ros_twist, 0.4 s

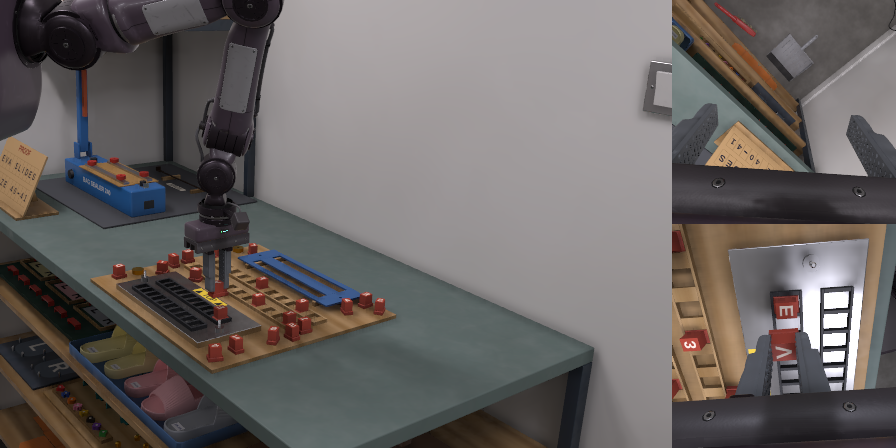R 169 -430 88, 0 -1 -100, -74 68 -1, 19. L 442 320 364, 0 0 -100, 0 100 0, 110. Base. Camera -1255 -801 683, 95 10 -31, 13 -99 5

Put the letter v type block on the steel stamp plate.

right_twist: {linear: {x: -0.001, y: 0.011, z: -0.060}, angular: {x: 0.01, y: 0.00, z: -0.02}}
right_gripper: {position: 0.000}
left_twist: {linear: {x: 0.000, y: -0.001, z: 0.000}, angular: {x: 0.00, y: 0.00, z: 0.00}}
left_gripper: {position: 0.110}
cmd_vel: {linear: {x: 0.000, y: 0.000}, angular: {z: 0.000}}
